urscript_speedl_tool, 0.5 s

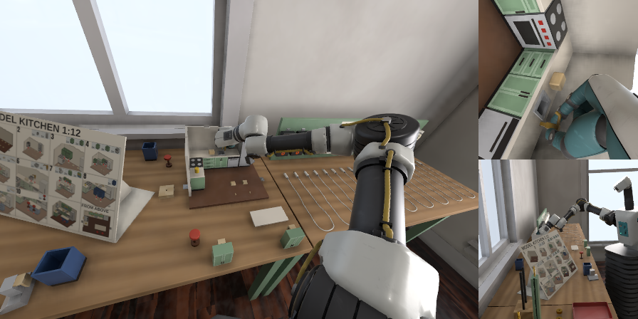R -13 390 594, 3 72 69, -99 9 -5, 0, tips 15 37 124, 16 58 125, 6 45 65, -10 42 57, -22 41 52. Base. Head -45 30. Camera 503, 8 61 79, 99 -13 0

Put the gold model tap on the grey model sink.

speedl(in_tool([0.006, 0.001, 0.008, 0.00, 0.00, 0.00]), a=5)
rq_move(255)
set_thumb([0.000, 0.000, 0.000])
set_index([0.000, 0.000, 0.000])
set_middle([0.000, 0.000, 0.000])
set_ring([0.000, 0.000, 0.000])
set_little([0.000, 0.000, 0.000])
set_base([0.000, 0.000, 0.000])
set_head([0.00, 0.00])
